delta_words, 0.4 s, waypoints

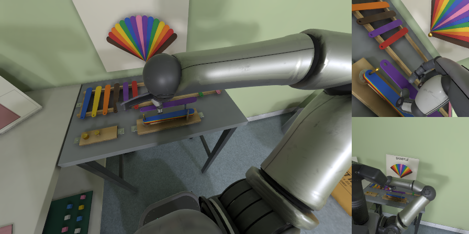R -56 301 275, 0 100 0, -24 0 97, 8, tips 15 24 91, 15 52 92, 6 38 53, -8 36 47. Base. Camera 390, 0 79 61, 100 0 0

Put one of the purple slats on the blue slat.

R left 1 down 14 near 1 tipnear 1 tipleft 2 close 8t500505498i501495497m500500500r500500500 B500500500
